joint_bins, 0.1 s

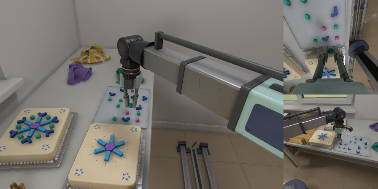R joints -8 89 124 124 0 -89 48, 752 93 102, 0 0 -100, -64 -77 0, 16. Torso joints 698. Base. Camera 208 379 538, 72 -44 -54, -51 -86 3

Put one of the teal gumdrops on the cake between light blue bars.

123 128 123 123 126 129 148 39 128 128 128 128
